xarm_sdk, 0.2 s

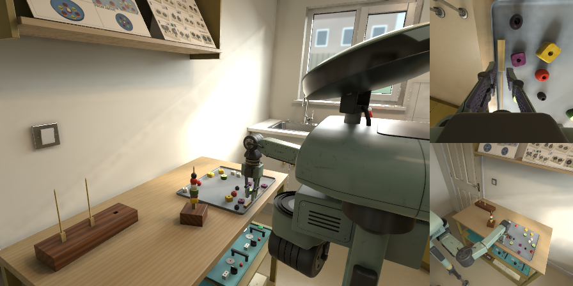R 533 -434 46, 0 0 -100, 100 -2 0, 20. Base. Camera 128 550 574, 50 -82 -27, -85 -52 1
arm.set_servo_cartesian([532.6, -434.1, 45.9, -179.8, -0.1, 89.0])
arm.set_gripper_position(143)
base.move(0.0, 0.0, 0.0)

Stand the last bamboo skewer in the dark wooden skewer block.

arm.set_servo_cartesian([532.6, -434.1, 30.9, -179.8, -0.1, 89.5])
base.move(-0.2, 0.0, 0.0)
